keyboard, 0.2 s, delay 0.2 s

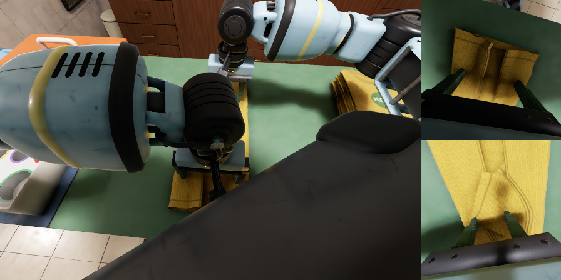R 52 375 391, 0 100 -1, -100 0 9, 58. L 0 367 137, 0 100 0, -100 0 9, 110. Base. Head -30 58. Camera 395, 0 85 53, 100 0 0

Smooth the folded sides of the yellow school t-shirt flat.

L> f1
